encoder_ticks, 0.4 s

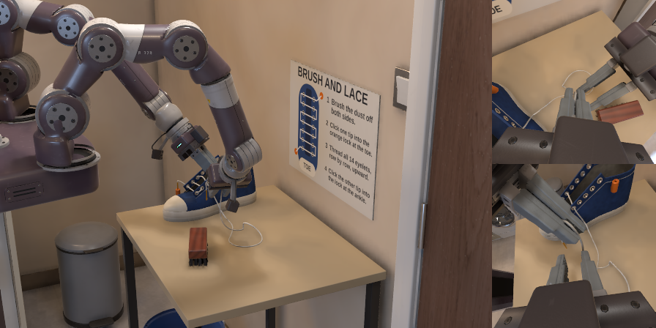R joints 22 34 47 81 63 55 -152, 432 -166 124, 12 74 -66, 97 -22 -7, 24. L joints -35 0 90 53 119 13 -132, 446 -132 159, 44 -54 -72, -78 -63 0, 6. Torso joints 790. Base. Camera -353 -1557 782, 50 80 -35, 85 -53 -1
2302,2429,2582,2966,2765,2673,315,24,1652,2051,3071,2652,3401,2195,552,6,790,0,0,2048

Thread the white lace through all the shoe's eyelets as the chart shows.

2286,2461,2521,2989,2775,2672,324,24,1628,2031,3114,2607,3704,2138,336,7,786,0,0,2048
